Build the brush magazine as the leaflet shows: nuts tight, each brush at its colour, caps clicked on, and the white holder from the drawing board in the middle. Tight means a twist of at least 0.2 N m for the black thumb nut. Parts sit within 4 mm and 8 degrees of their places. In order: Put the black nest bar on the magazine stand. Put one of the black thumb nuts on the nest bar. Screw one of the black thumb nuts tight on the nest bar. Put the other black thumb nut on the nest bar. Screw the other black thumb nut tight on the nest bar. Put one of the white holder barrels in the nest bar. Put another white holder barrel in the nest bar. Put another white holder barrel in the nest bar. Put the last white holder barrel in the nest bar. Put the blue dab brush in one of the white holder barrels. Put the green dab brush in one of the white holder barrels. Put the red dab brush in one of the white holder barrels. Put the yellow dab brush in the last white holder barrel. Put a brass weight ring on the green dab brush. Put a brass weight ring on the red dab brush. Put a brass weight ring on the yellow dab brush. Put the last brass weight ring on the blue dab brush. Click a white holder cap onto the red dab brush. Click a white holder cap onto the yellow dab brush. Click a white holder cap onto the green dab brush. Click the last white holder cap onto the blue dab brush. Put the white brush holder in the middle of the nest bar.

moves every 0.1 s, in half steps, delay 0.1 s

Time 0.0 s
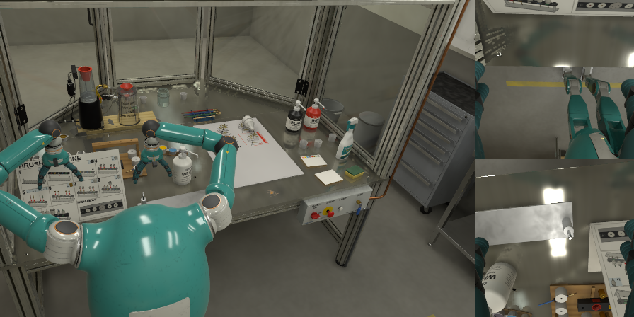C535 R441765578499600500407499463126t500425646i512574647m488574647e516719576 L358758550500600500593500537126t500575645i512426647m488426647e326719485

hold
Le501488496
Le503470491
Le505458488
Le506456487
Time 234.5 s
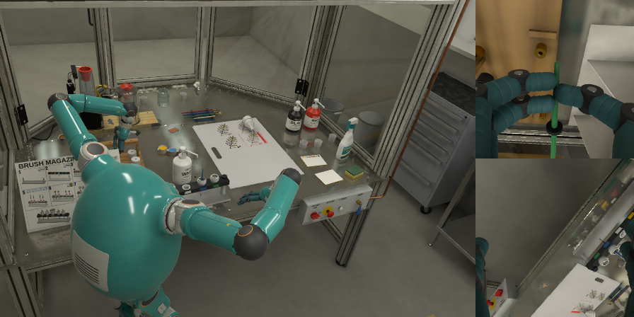C535 R548746516469591527414461533126t500425646i512574647m488574647e534698433 L392785648470595491541504409000t500509629i512493630m488493630e345711620

L598454504505486509500
L598454504505486509500
L598454504505486509500
L593460502509486508500
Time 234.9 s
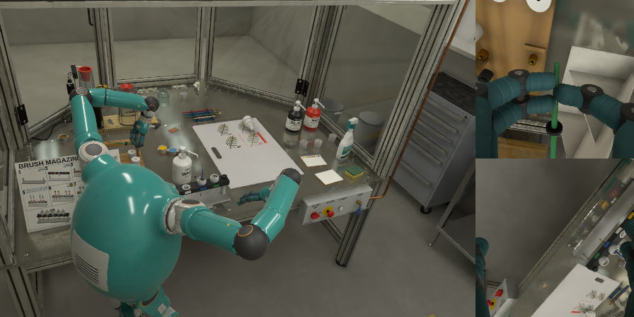C535 R548746516469591527414461533126t500425646i512574647m488574647e534698433 L414774649465593491550511414000t500509629i512493630m488493630e365708630

L587464497513488506500
L577472490520488504500e568480508
L566480483527486500500e555476501
L558488479530488497500
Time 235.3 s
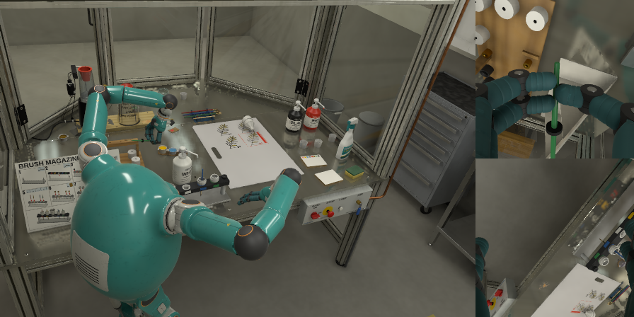C535 R549746516469591527414461533126t500425646i512574647m488574647e534698433 L431768647462593501558525422000t500509629i512493630m488493630e380704632

L553494477532488496500
L551492475534488495500
L551492475536488495500
L553494475536488493500
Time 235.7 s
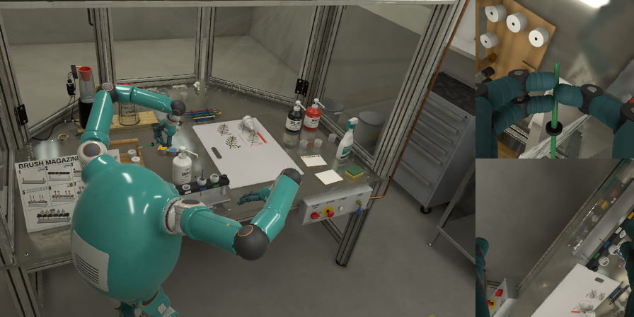C535 R548746516469591527414461533126t500425646i512574647m488574647e534698433 L443766643464591522565541436000t500509629i512493630m488493630e390701632

L553494475535488491500
L552494477533488492500
L552494477533488492500e564480484
L553494475534488489500e568472476
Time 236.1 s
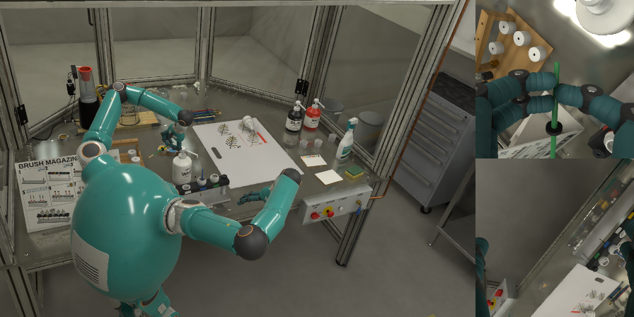C535 R548746516469591527414461533126t500425646i512574647m488574647e534698433 L454765638467585542573551455000t500509629i512493630m488493630e403697629

L553494475534488489500e571466467
L553494475534490487500e573466460
L553494477534490487500e571478460
L552496477534490487500e573486460
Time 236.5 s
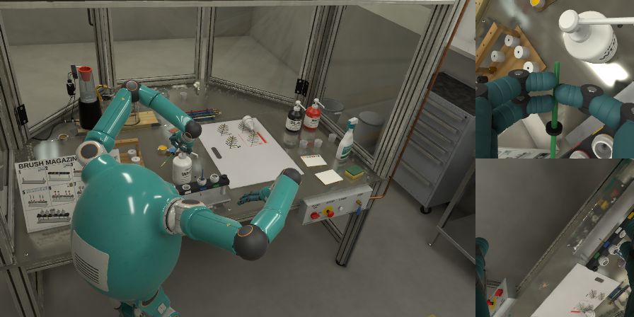C535 R548746516469591527414461533126t500425646i512574647m488574647e534698433 L466763633470574560581553475000t500509629i512493630m488493630e419691621

L553494477533492485500e574480449
L553496475533494485500e573486447
L551492475533494485500e571486440
L552496477532494483500e571490433
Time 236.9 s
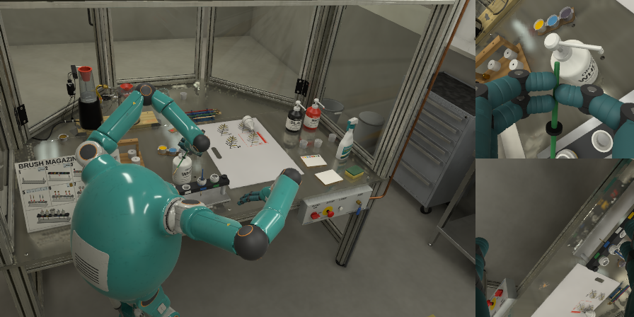C535 R549746516469591527414461533126t500425646i512574647m488574647e534698434 L478762628473560575587548493000t500509629i512493630m488493630e435688610

L553494477532494483500e567498433
L552496477532496483500e567502426
L552496477532496483500e562506426
L552496477532496481500e557522436
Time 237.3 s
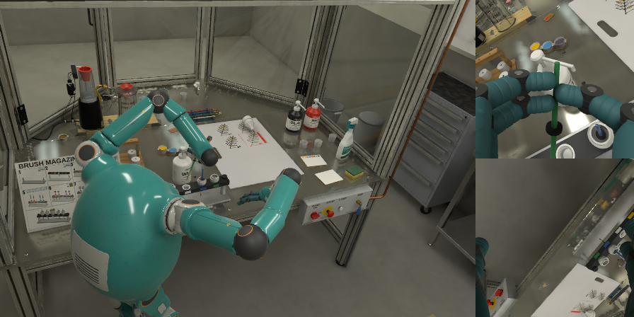C535 R549747516469591527414461533126t500425646i512574647m488574647e534698434 L489760623477543587593537507000t500509629i512493630m488493630e449688594

L553494477534498481500e553524431
L552496477532500481500e551524423
L552498477532500481500e547534430
L554494479532502481500
